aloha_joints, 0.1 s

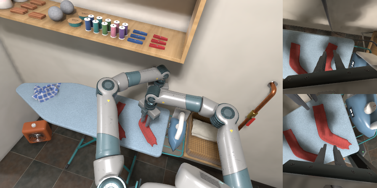R joints 109 -9 -95 82 -72 83 -57, 515 205 980, 2 4 -100, -56 -83 -4, 29. L joints 109 28 -105 79 -74 90 -116, 693 194 982, -1 5 -100, 27 -96 -5, 28. Torso joints 611. Base. Camera -88 171 1844, 69 10 -72, 25 -96 11
[1.903, 0.492, -1.830, 1.384, -1.293, 1.570, -2.021, 0.22, 1.898, -0.156, -1.656, 1.426, -1.258, 1.449, -0.989, 0.22, 0.611, 0.000, 0.000, 0.000]

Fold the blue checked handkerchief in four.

[1.903, 0.494, -1.830, 1.384, -1.293, 1.569, -2.022, 0.22, 1.898, -0.159, -1.657, 1.423, -1.258, 1.450, -0.989, 0.22, 0.611, 0.000, 0.045, 0.000]
